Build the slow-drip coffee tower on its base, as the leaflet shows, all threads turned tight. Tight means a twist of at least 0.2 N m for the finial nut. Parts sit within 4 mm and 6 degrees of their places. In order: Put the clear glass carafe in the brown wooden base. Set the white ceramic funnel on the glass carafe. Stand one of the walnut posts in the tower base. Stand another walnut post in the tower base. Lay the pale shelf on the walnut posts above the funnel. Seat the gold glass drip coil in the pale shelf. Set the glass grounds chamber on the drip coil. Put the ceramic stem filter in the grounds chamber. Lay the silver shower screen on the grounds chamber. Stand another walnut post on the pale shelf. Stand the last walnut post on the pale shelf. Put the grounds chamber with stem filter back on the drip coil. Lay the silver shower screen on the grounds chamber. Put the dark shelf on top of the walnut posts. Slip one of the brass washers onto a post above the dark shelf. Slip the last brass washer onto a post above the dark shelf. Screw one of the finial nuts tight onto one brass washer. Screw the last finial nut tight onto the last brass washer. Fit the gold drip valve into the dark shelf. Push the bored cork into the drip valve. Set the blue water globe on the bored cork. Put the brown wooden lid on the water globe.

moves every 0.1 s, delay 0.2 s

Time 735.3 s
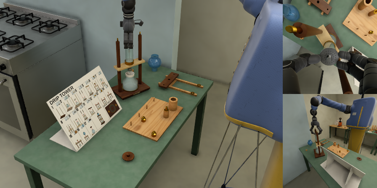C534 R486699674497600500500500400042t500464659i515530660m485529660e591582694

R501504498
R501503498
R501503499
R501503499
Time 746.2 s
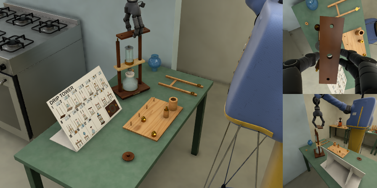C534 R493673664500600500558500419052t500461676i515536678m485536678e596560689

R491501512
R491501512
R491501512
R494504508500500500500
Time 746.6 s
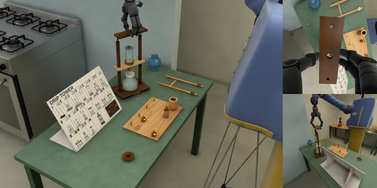C534 R490674669500600500559500419052t500461676i515536678m485536678e594562688

R497506504
R499504500
R500500499
hold
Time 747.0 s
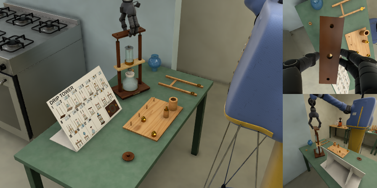C534 R487676673500600500558499419052t500461676i515536678m485536678e592564688

hold
R501499498
R501501498
R501503498
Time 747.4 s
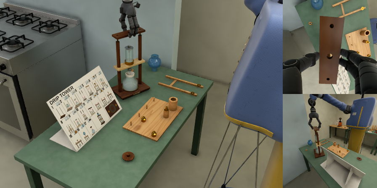C534 R487676674500600500558500419052t500461676i515536678m485536678e592564688

R500503499
R500503499
R501503498
R501502498
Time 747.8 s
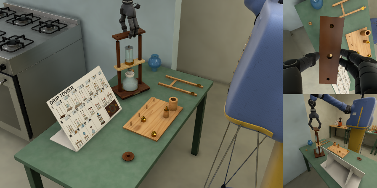C534 R487678674500600500558500419052t500461676i515536678m485536678e591565688

hold
hold
hold
R501501498e495501498
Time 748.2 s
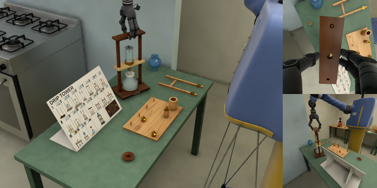C534 R487680674500600500558500419052t500461676i515536678m485536678e591566688

R501505498501500499500
R501507498
R500507498
hold
R501500498
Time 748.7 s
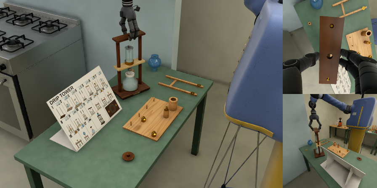C534 R487682673501600501558500419052t500461676i515536678m485536678e590566688

hold
hold
Rt500516496i500486497m500486497
Rt500510500i500494500m500494500
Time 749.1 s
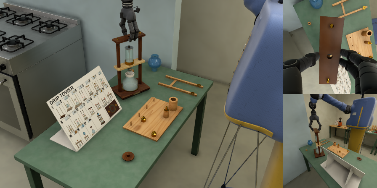C534 R487683673501600501558500419052t500461676i515536678m485536678e590566688

Rt500487506i500510503m500512504
Rt500462505i500532505m500533505
Rt500451499i500550500m500544502
Rt500460495i500543497m500542496
Rt500481495
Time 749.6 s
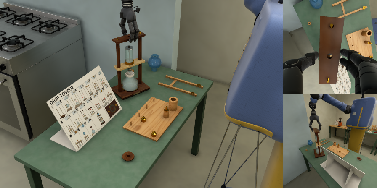C534 R487683673501600501558500419075t500449682i515546682m485547682e590566688

Rt500492498i500510497m500513496
hold
R501497499t500502499i500498499m500497499
R501488499t500511499i500489499m500488499
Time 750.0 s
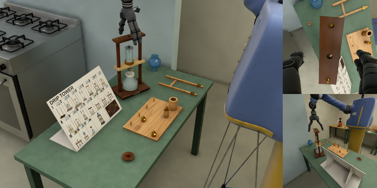C534 R487683673501600501558500419152t500411678i515587679m485587679e590566688

R501478498m500489499
R505469496t500510499i500490499m500489499
R512466493t500508500i500489500m500488500
R526470486t500507500i500488500m500487500e522485504
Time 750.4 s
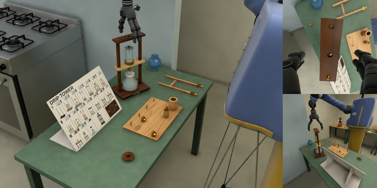C534 R487679673501600500558500419139t500418677i515580678m485579678e591564688

R539479480t500506500i500488500m500486500e531489510
R547493478t500507500i500488500m500487500e534496514
R548505479t500507500i500488500m500487501
R547516480t500508500i500488500m500487501
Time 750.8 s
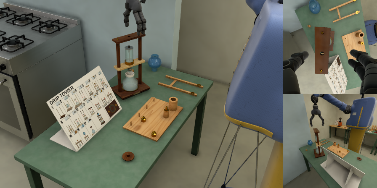C534 R497668668500600501558501419116t500427677i515567678m485565678e601558690

R545523482t500509500i500488500m500488497
R543529484t500510500i500488496m500488492e524517516
R541532486t500510500i500488491m500488486e523518515
R539535488t500510500i500487486m500488485e521521515
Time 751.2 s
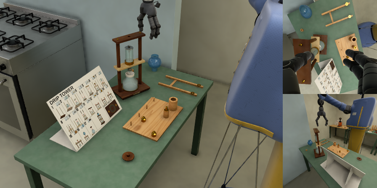C534 R517673661500600501558501419093t500436677i515553678m485549678e615561697

R538537491t500509500i500488486m500489490e521524516
R536538493t500511494i500489491m500489495e519525515
R536539494t500512488i500490495m500497498e519526514
R535540496t500512485i500498498m500495499e519527513
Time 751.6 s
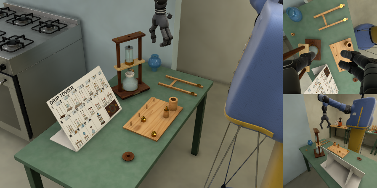C534 R534689656500600501558500419064t500448677i515536665m485533662e624568703

R535540498t500513487i500496499e520528513
R535540499500499500500t500510492i500498500e521528512
R535539500500497500500t500508497m500499500e522528511
R535539502500494500500t500500502i500500501e526528511
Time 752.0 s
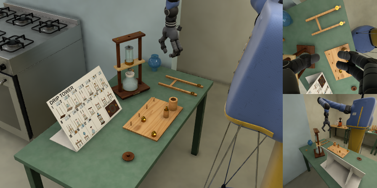C534 R549706655501600501558500419042t500464662i515529660m485527660e631579708

R536538503499492500500t500496502i500497499m500497499e529528510
R538537504500491500500t500502499i500499500m500500501e533528510
R538536505500490501500t500504498m500501500e535528508
R537538505500489501500e533528506
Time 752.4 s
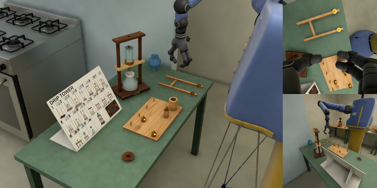C534 R564724657501600500564499424035t500468660i515527660m485526660e640590713

R535539505500489501500m500501500e533527505
R531542503500490500500e525528504
R525544503500490500500e517527503
R517547502500491500500e505525502
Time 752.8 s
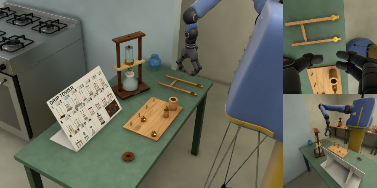C534 R579741659500600500576500435032t500472658i515526660m485526660e653601715

R511547500500492501500e499524502
R506538499500494501500e501526501
R503526499500497501500e506524501
R502514499e509519501
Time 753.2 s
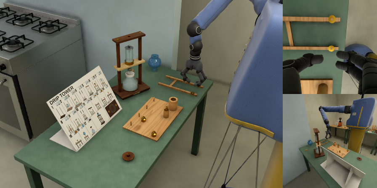C534 R587761661501600500584499446031t500472658i515526660m485526660e654612716

hold
R500499498
hold
R500499499500499500500
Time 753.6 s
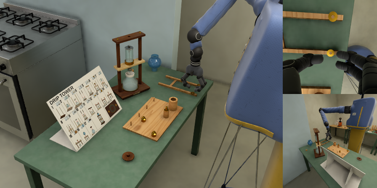C534 R588769661500600500585500448031t500472658i515526660m485526660e655619717

hold
R500500499
R500503499
R500507499e505512499
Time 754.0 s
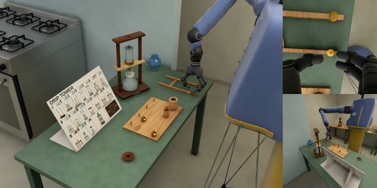C534 R588769661500600500586500449031t500472658i515526660m485526660e655618717

R500510498500499500500e507517500
R502512499e506515500
R501511499e504512500
R500507499e504510499
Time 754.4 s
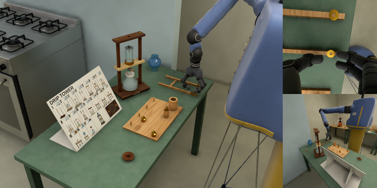C534 R588772661500600499586500449031t500472658i515526660m485526660e655622717

hold
hold
hold
hold
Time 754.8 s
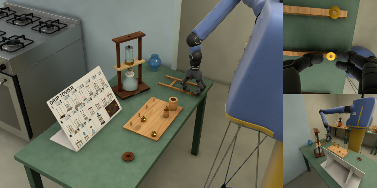C534 R588776661500600500586500449031t500472658i515526660m485526660e656626716

R501500499
R501502498e505508499
R500503498e505510499
R500503499501501500500e505511499
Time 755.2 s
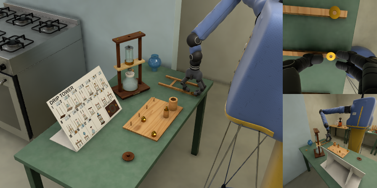C534 R588776661500600500586500449031t500472658i515526660m485526660e656626716

R501503499e507509500
R500498499500500500500e502500500
Ri500501501
hold
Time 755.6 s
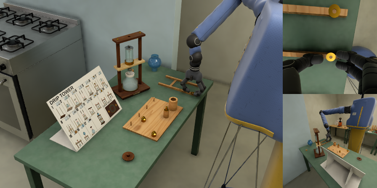C534 R588777661500600500586500449031t500472658i515525659m485526660e657630716

hold
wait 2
R501499499t500502500i500498500m500498500
Rt500505500i500495500m500495500
R501499499501501501500
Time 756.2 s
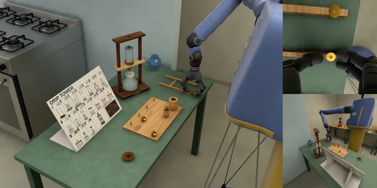C534 R588777661500600500586500449031t500472658i515526660m485526660e657629716

Ri500495500m500495500
R500500499t500503500i500495500m500495500
Ri500495500m500495500
Rt500503501i500495500m500495500
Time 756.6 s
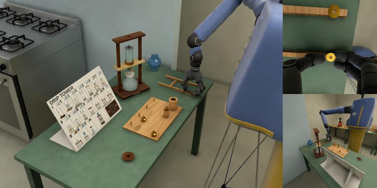C534 R588777661499600501586501448021t500477658i515520660m485521660e658629716

Rt500503501i500495500m500495500
Rt500503501i500495500m500495500
Rt500504500i500495500m500495500
Rt500501500i500495500m500495500
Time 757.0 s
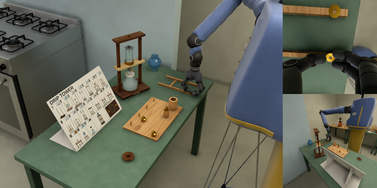C534 R588777661499600501586501448013t500480658i515515660m485515660e657629716

Rt500499500i500494500m500494500
Ri500494499m500494499
Rt500502500i500498499m500499499
Rt500505499i500498498m500498498
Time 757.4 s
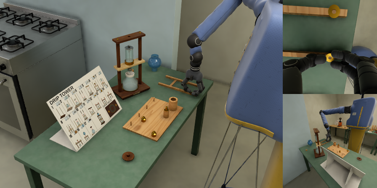C534 R588777661499600501586501448010t500479659i515512661m485512661e658629716

R500498499t500506498
R501495499i500497498
R501491499e510501500
R499483498
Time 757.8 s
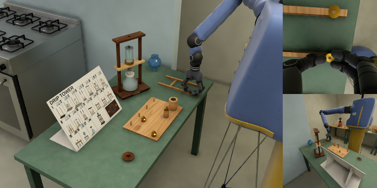C534 R588777661499600501586501448010t500480659i515512661m485512661e658629716

R497477498
R490468499
R482459500
R475453499
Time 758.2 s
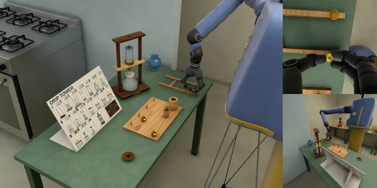C534 R587769661499600501586501448010t500480659i515512661m485512661e661628716

R471452500500500499500e484479501
R469452501e480476500
R468452501500501499500
R469452502
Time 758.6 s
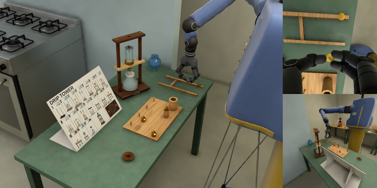C534 R576750661499600500586501448010t500480659i515512661m485512661e657620717

R468451503
R468452504e482476498
R468453505500501499500e481475497
R468453505e480478496
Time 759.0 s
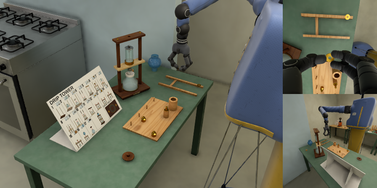C534 R563730663499600500585501447010t500480659i515512661m485512661e650611716

R468454506e482479496
R467454508e481479495
R467454509500501500500e482477494
R466455509
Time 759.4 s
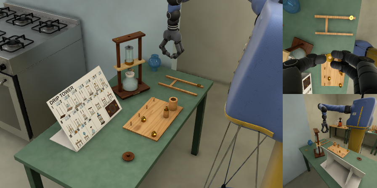C534 R549711666500600500585500447010t500480659i515512661m485512661e641600714

R466457510
R464459512e476470489
R461461514e473452482
R458465515501501500500e469444476
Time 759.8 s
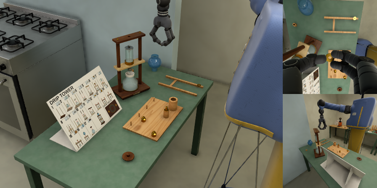C534 R534692670500600499584500446010t500480659i515512661m485512661e633591712

R456470516e467452475
R455478516e465471479
R456487516
R464498513
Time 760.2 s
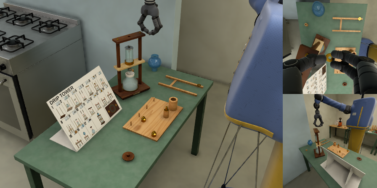C534 R515679677501600500584499445010t500480659i515512661m485512661e619569702

R474506508
R487506502
hold
R501498498
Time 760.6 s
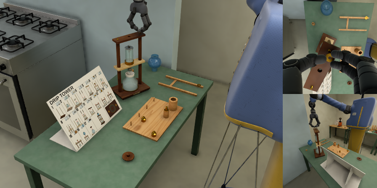C534 R501679683501600499584499445010t500480659i515512661m485512661e606567697

hold
hold
R501500499
R503499501501501501500
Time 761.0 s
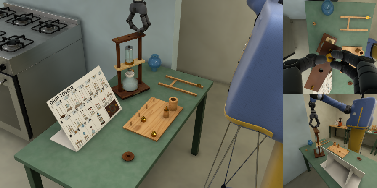C534 R501679683500600500584500445010t500480659i515512661m485512661e606567696

R504499502
R505499503501500502500
R504500503
R504500502502500501500
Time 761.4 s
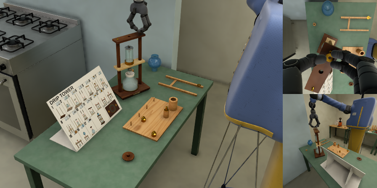C534 R502679684499600501583501445010t500480659i515512661m485512661e607568697

R503501501502500501500
R502502500
R501503500
R501503499
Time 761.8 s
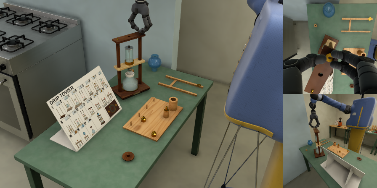C534 R503680686497600503583504445010t500480659i515512661m485512661e610568698

R501503499
R501504498
R501504498
R500504498
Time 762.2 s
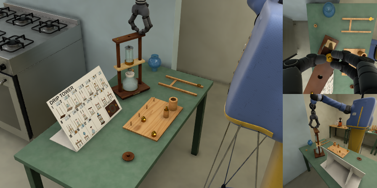C534 R503682686497600503583504445010t500480659i515512661m485512661e610569699

R501498498
R501498499
hold
hold
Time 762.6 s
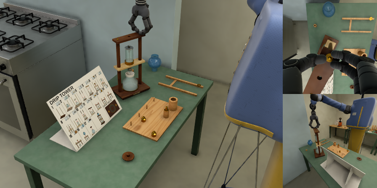C534 R503683686497600503583504445010t500480659i515512661m485512660e610570699

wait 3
Rt500503498i500499499m500499499
R500498498t500501499i500503499m500504499
Rt500498500i500508500m500508500
Rt500497500i500508500m500508500
